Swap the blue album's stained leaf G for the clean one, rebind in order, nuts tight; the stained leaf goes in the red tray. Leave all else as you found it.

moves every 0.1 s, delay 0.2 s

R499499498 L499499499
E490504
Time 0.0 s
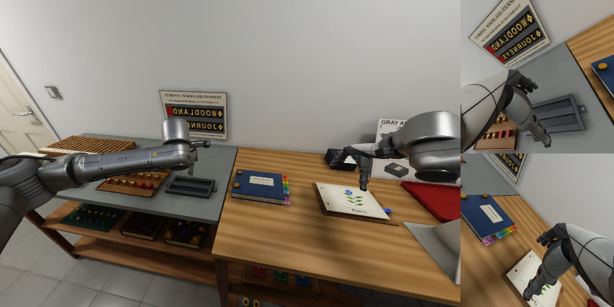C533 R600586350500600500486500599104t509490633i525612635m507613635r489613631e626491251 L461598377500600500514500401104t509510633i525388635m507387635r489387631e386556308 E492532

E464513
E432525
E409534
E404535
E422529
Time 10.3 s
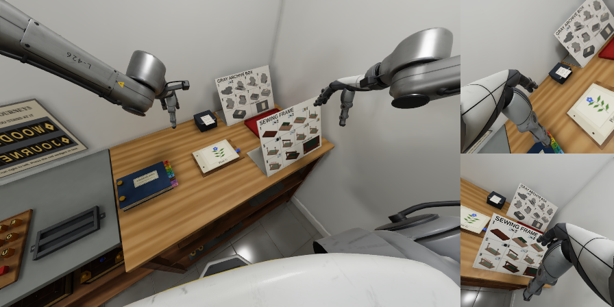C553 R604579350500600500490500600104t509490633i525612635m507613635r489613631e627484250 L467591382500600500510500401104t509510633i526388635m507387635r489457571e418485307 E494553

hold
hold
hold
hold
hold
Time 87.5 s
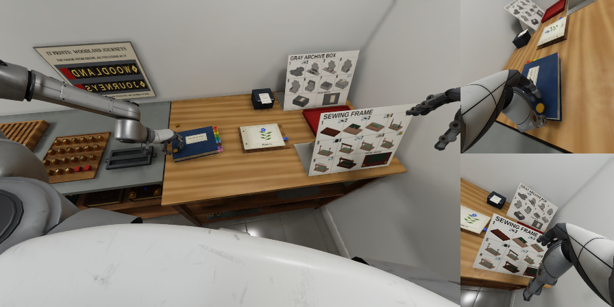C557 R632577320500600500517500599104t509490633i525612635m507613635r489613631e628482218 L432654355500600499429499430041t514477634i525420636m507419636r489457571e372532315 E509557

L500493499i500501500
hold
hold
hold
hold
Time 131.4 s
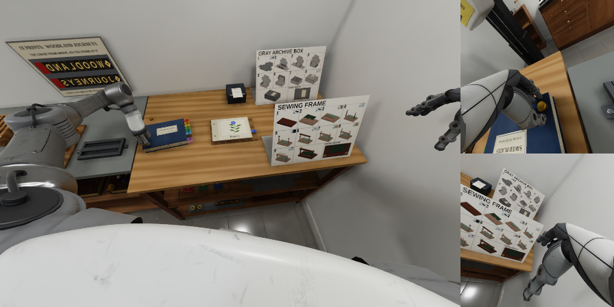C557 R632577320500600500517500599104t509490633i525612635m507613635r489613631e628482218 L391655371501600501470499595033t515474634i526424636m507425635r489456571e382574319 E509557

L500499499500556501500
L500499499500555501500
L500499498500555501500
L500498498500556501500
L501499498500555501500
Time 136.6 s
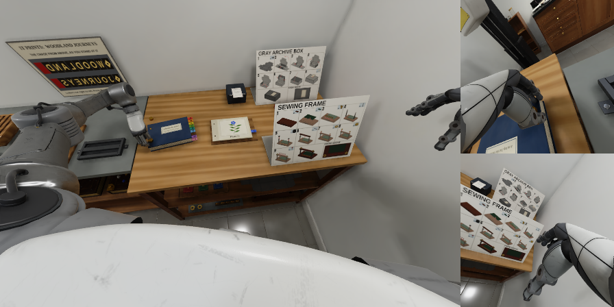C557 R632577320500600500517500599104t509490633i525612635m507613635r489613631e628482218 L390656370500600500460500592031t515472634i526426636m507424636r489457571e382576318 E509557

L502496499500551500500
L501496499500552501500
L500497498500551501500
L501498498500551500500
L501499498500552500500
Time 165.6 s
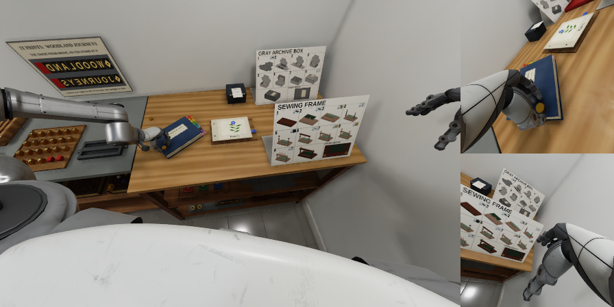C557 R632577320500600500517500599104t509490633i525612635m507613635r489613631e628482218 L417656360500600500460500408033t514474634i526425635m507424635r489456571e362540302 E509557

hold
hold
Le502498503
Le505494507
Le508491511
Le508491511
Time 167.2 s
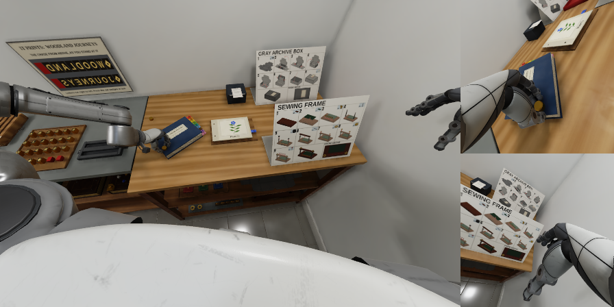C557 R632577320500600500517500599104t509490633i525612635m507613635r489613631e628482218 L417657360500600500459500409021t515468634i526430636m507431636r489456571e364538305 E509557

hold
L499501498500496500500t499500500m500502499
L500502498500477500500t501483494i498511496m499511496r500500498
L500502498500456500500t504466484i496520492m499519492r500500497
L500501498500446500500t505460480i496521491m499521490r500500497
L500500498500444501500t505461480i496521491r500500497
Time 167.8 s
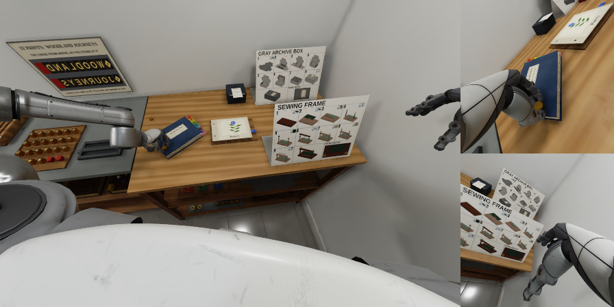C557 R632577320500600500517500599104t509490633i525612635m507613635r489613631e628482218 L417657360500600500482500402015t516465634i526434635m506433635r489456570e363541304 E509557

L500500498500444501500t505461480i496521491m499522489r500500497e522526528
L500500498500444501500t504466484i496518493m499519491r500500497
L500500499500444501500t503469486i497516493m498517492r500499497
L500500498499444500500t502474489i498513495m497515493r500499497
L500500498499444500500t501482494i498509497m498511496r500499497e526525520
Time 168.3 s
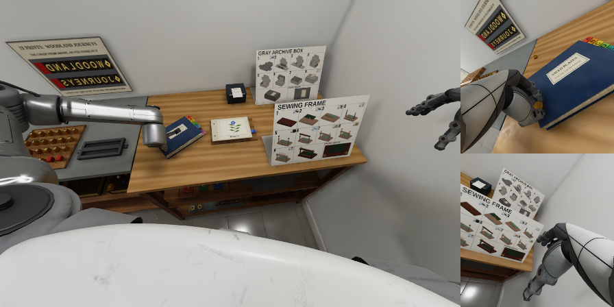C557 R632577320500600500517500599104t509490633i525612635m507613635r489613631e628482218 L417657360500600501575500434014t516464633i526435635m509433635r489456565e370555313 E509557

L499500499500444501500t501487496i498506498m499508497r500499497
L500500499500444501500t501484495i498508498m499510496r500499497
L500500499500445500500t501480493i498510497m499511495r500499498
L499500498500446500500t502475490i498512495m499513494r500499499e512512506
L499500498500445500500t503471488i497514495m499516493e510506506
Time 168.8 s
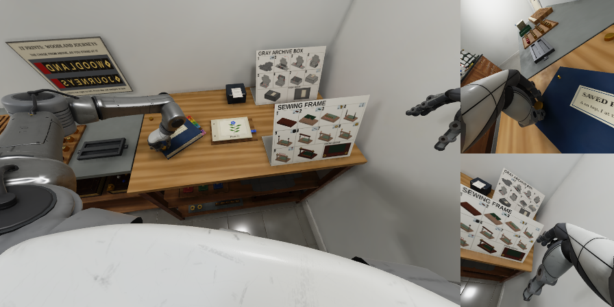C557 R632577320500600500517500599104t509490633i525612635m507613635r489613631e628482217 L417657360499600501595500532015t516465634i526435635m507434635r489454561e382568321 E509557

L499500499500445499500t503468486i497515494m500516493
L499500499500445499500t503467485i497516494m500516492
L499500498501445499500t503471488i497515495m500515493
L498500499501445500500t502477491i497511496m499512494
L498500499501445500500t501479493i497509497m499511496
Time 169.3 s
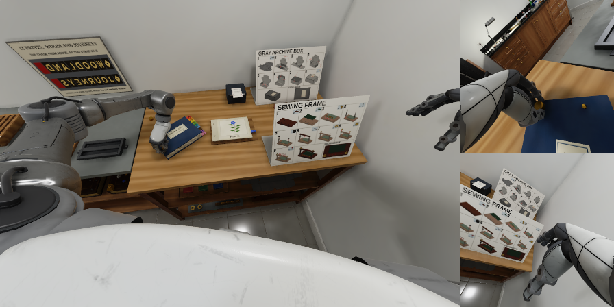C557 R632577320500600500517500599104t509490633i525612635m507613635r489613631e628482217 L417657360499600500521500598013t516464633i527436635m507434635r489454560e385574321 E509557

L498500498501445499500t501481494i497508497m500510496
L499500498501445499500t501482494i498508497
L498500499501445499500t501482494m500509496
L498500499502444500500t501481493
L498500498502444500500t502476491i498511496m499512494
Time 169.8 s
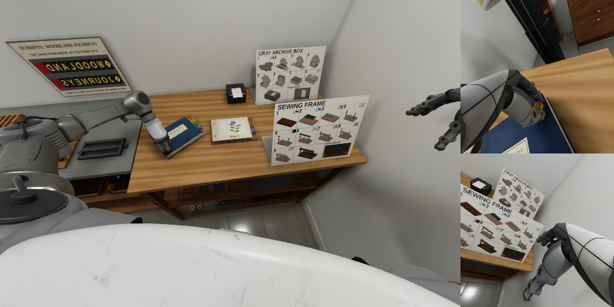C557 R632577320500600500517500599104t509490633i525612635m507613635r489613631e628482218 L417657360499600499427500569015t516466634i526435635m507434635r489454560e374579309 E509557

L498500498502444499500t502473489i497513495m500514493
L499499498502447499500t503469486i497515494m500517492
L499498498502461499500t503468486i497516494
L500497498502476499500t503468486
L500496498501486500500t502470487
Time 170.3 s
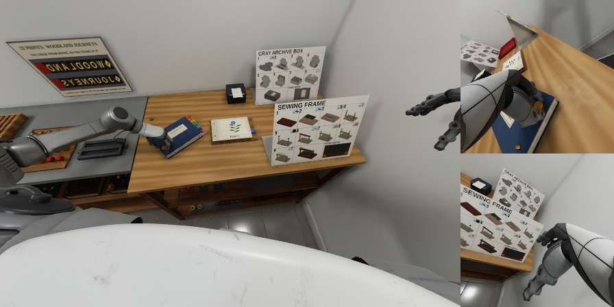C557 R632577320500600500517500599104t509490633i525612635m507613635r489613631e628482218 L417657360499600499403499476013t516464633i526435635m507434635r489454560e359576288 E509557

L500494498501492500500t502473489i496514495m499516493
L500493498t501476490i497512495m499514493
L500494498t501478492i497511496m499513494
L500496499t501479492
L500498499500500500500t501479492i497510496
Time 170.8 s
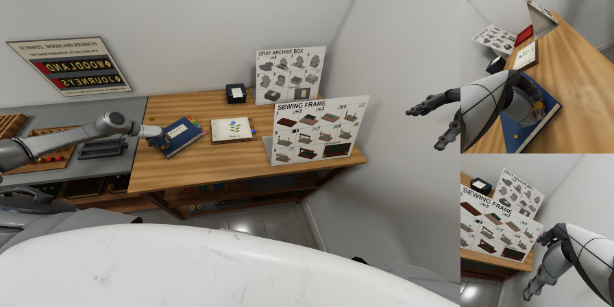C557 R632577320500600500517500599104t509490633i525612635m507613635r489613631e628482218 L416655360500600500410500457014t516465633i526435635m507434635r489454560e355571283 E509557

Lt501479493
L501499499t501478492
Lt501475490i498512496m499515493
Lt502473489
L499498499500501500500t502470488i497514495m499516492
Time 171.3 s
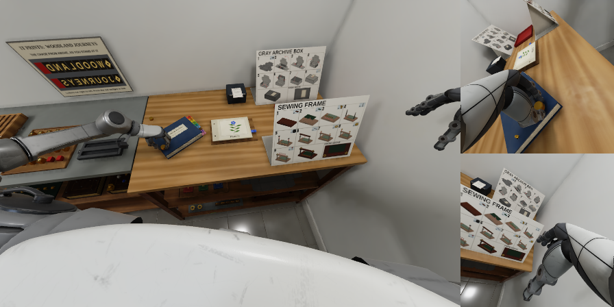C557 R632577320500600500517500599104t509490633i525612635m507613635r489613631e628482218 L416655360500600500410500457014t516465633i526435635m507434635r489454560e355571283 E509557

L496493499500506500500t502470488m499517492
L491490499500513500500t502471488
L481494497500524500500t502472489m499516492
L472500495500534500500t501474490i498513495m499515493
L469502494500538500500t501475490i498512495
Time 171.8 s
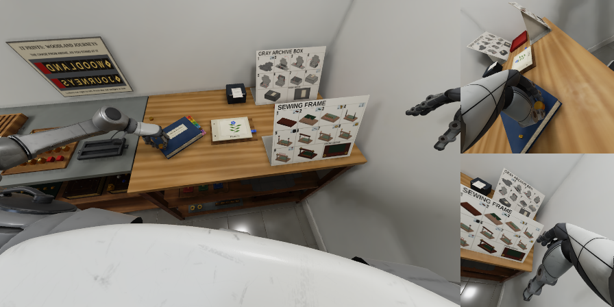C557 R632577320500600500517500599104t509490633i525612635m507613635r489613631e628482218 L413652360500600500404500471014t516465633i526435635m507434635r489454560e355570284 E509557

L469502494500539501500t501476491i498511496m499514493
L468503493500539501500t501477491
L469503493499539501500t501477492
L469503493499539501500t501477491
L471504494499537502500t501476491
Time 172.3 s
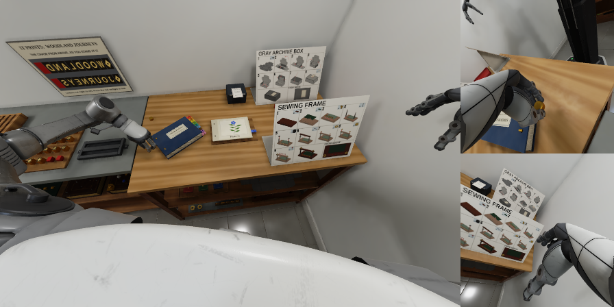C557 R632577320500600500517500599104t509490633i525612635m507613635r489613631e628482218 L397654357501600501408500540014t516465633i526435635m507434634r489454560e360574291 E509557

L477510495499528502500t501476491
L485516496499518501500t501474490i497512496m499515493
L493521497500509501500t501474490
L497522498500503502500t501474490
L500517499t501475490i497513495
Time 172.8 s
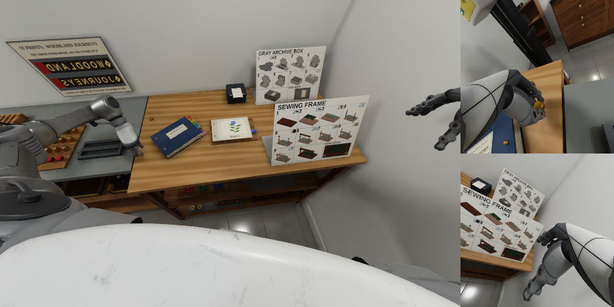C557 R632577320500600500517500599104t509490633i525612635m507613635r489613631e628482218 L385660355501600500440501580014t516464633i526435635m506434634r489454560e366576301 E509557

L501511499t501475490m500514493
L501505499t501476491m500514494
L500501498t500476491
Lt501474490m500514493
Lt500475490i498512496
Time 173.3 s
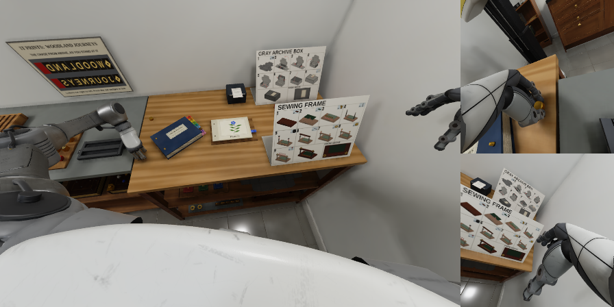C557 R632577320500600500517500599104t509490633i525612635m507613635r489613631e628482218 L385667355500600500441500580013t516465633i526435635m506435634r489454560e369580303 E509557

Lt500481493i498509497m500510495
Lt500493498i499503499m500503499
Lt500501500i499500500m500499500
Li500499500
Li500499500m500499500
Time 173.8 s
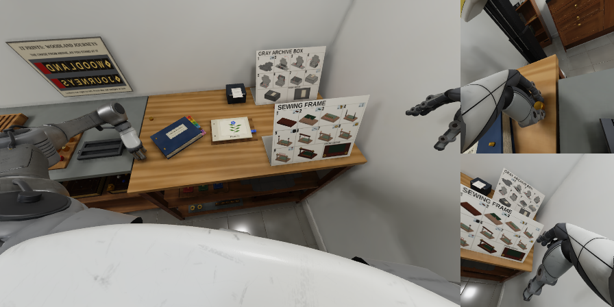C557 R632577320500600500517500599104t509490633i525612635m507613635r489613631e628482218 L385667355500600500441500580015t516466634i526435635m505434635r489454560e369580303 E509557

Lt500501500i500498500
Lt500502500i500496500m500498500
Lt499507500i500491500m500493500r500501503
Lt498512500i500486500m501488500r500501506
Lt498514500i500485500m502486500r500501506
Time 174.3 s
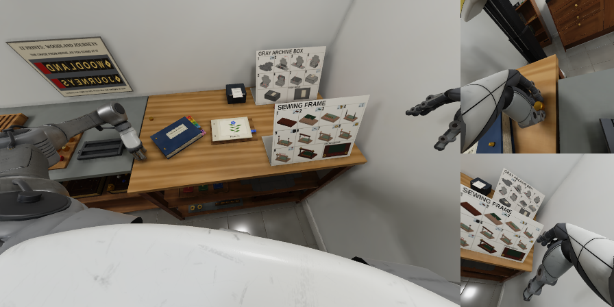C557 R632577320500600500517500599104t509490633i525612635m507613635r489613631e628482218 L385667355499600500441500580019t516467633i526433635m505432635r489454560e369580303 E509557

Lt498512500i500487500m502489500r500501506
Lt499508501i500492501m501493501r500501505
L500499499t500498501r500502505
L500491499t502476496i499509499m499509498r500501501
L500482499500500499500t505457487i498521496m499519495r500500497
